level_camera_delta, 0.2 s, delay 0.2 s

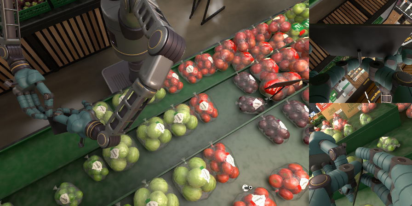R -529 957 369, 50 34 -79, -82 48 -31, 0, tips 0 -11 231, 37 1 230, 0 17 235, -37 10 234. L -467 998 394, -79 37 50, -58 -72 -38, 1, tips 0 16 231, 37 -124 232, 0 -13 234, -37 -124 232. Camera 1397, 0 91 40, 100 0 0

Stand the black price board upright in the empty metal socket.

R500498501500500500500t500518491i500500500m500485495r500490495 L500500500500500500502t500501500i500500500m500499500r500500500
